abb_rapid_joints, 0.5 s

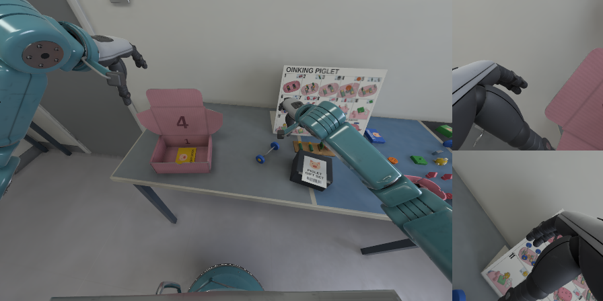R joints 51 37 -38 112 11 -75 38, 626 -230 924, 41 -14 -90, 91 9 40, 93, tips 15 -7 124, 21 101 125, 4 101 125. L joints 78 43 -37 124 38 -99 37, 566 229 1102, 40 13 -91, -91 16 -38, 96, tips 15 12 123, 21 -106 124, 4 -106 125. Torso joints 235. Base. Camera 175 -1 1285, 64 -1 -76, -2 -100 0
T_ROB_R: MoveAbsJ [51.0,37.5,-38.5,112.4,11.3,-74.5,37.8], vmax, fine, tool0;
T_ROB_R: g_MoveTo 93.1;
T_ROB_R: Set_thumb [15.0,-7.2,124.2];
T_ROB_R: Set_index [21.0,100.8,125.4];
T_ROB_R: Set_middle [4.2,101.0,125.4];
T_ROB_L: MoveAbsJ [77.8,42.6,-36.7,123.5,37.6,-98.6,36.6], vmax, fine, tool0;
T_ROB_L: g_MoveTo 96.0;
T_ROB_L: Set_thumb [15.3,11.9,123.1];
T_ROB_L: Set_index [20.9,-105.8,124.1];
T_ROB_L: Set_middle [4.1,-106.4,125.2];
Set_torso [235.0];
Set_base [0.0,0.0,0.0];

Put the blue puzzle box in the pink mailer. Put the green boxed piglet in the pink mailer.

T_ROB_R: MoveAbsJ [50.9,37.5,-38.4,112.4,11.3,-74.4,37.9], vmax, fine, tool0;
T_ROB_R: g_MoveTo 93.0;
T_ROB_R: Set_thumb [14.5,-6.8,124.3];
T_ROB_R: Set_middle [4.3,101.2,125.3];
T_ROB_L: MoveAbsJ [77.9,42.5,-36.8,123.5,37.6,-98.7,36.6], vmax, fine, tool0;
T_ROB_L: Set_thumb [15.4,11.8,123.1];
T_ROB_L: Set_index [20.8,-105.1,124.3];
T_ROB_L: Set_middle [4.1,-106.3,124.9];
Set_base [-1.9,-140.0,0.5];
